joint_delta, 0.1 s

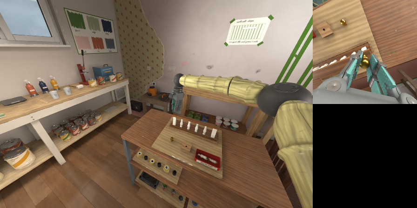R joints 112 8 69 68 -63 -83 -76, 865 111 983, 0 1 -100, 76 65 0, 23. Torso joints 531. Camera 137 29 1408, 83 28 -47, 32 -95 0

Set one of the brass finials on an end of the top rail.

R500501499503500502501494
